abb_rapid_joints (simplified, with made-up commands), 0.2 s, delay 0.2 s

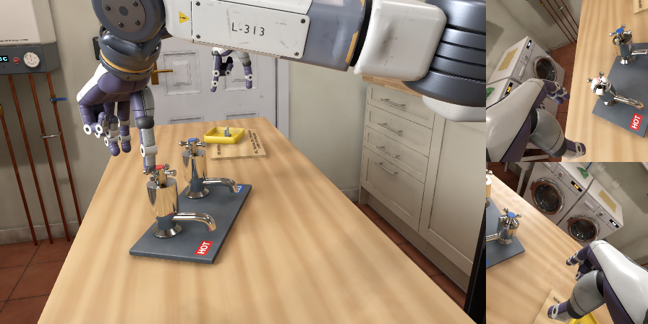R joints 96 27 -85 96 68 -72 50, 603 -19 221, 1 1 -100, 93 37 1, 52, tips 15 -1 125, 15 90 128, 7 44 74, -10 40 66, -22 39 60. L joints 89 58 -76 59 107 -73 -42, 650 446 202, 0 -1 -100, -76 65 -1, 77, tips 15 -1 124, 24 -93 126, 6 -93 125, -10 -40 66, -21 -39 59. Torso joints 717. Base. Camera 412 912 368, 17 -92 -35, -99 -16 -4
T_ROB_R: MoveAbsJ [95.9,27.1,-84.6,95.7,68.0,-72.3,50.4], v10, fine, tool0;
T_ROB_R: g_MoveTo 52.4;
T_ROB_R: Set_thumb [14.7,-0.6,124.6];
T_ROB_R: Set_index [15.3,89.9,127.8];
T_ROB_R: Set_middle [6.5,43.7,74.0];
T_ROB_R: Set_ring [-9.7,40.3,65.7];
T_ROB_R: Set_little [-21.7,39.3,59.6];
T_ROB_L: MoveAbsJ [88.7,58.4,-75.6,58.9,106.9,-72.6,-42.0], v10, fine, tool0;
T_ROB_L: g_MoveTo 77.3;
T_ROB_L: Set_thumb [14.6,-0.6,124.5];
T_ROB_L: Set_index [23.9,-93.0,125.5];
T_ROB_L: Set_middle [6.3,-92.8,125.3];
T_ROB_L: Set_ring [-10.0,-40.4,65.8];
T_ROB_L: Set_little [-21.1,-39.4,59.3];
Set_torso [716.6];
Set_base [0.0,0.0,0.0];

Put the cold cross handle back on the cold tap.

T_ROB_R: MoveAbsJ [97.6,36.1,-83.9,102.5,69.4,-75.9,53.0], v200, fine, tool0;
T_ROB_R: g_MoveTo 52.6;
T_ROB_R: Set_thumb [14.8,-0.5,124.6];
T_ROB_R: Set_index [15.3,93.9,125.8];
T_ROB_R: Set_ring [-9.7,40.2,65.6];
T_ROB_R: Set_little [-21.6,38.8,59.8];
T_ROB_L: MoveAbsJ [88.8,58.3,-75.5,58.7,106.9,-72.7,-42.1], v10, fine, tool0;
T_ROB_L: g_MoveTo 77.4;
T_ROB_L: Set_thumb [14.6,-0.8,124.5];
T_ROB_L: Set_index [23.8,-93.7,125.5];
T_ROB_L: Set_middle [6.4,-93.5,125.2];
T_ROB_L: Set_ring [-10.1,-40.4,64.9];
T_ROB_L: Set_little [-20.8,-39.4,58.9];
Set_torso [715.3];
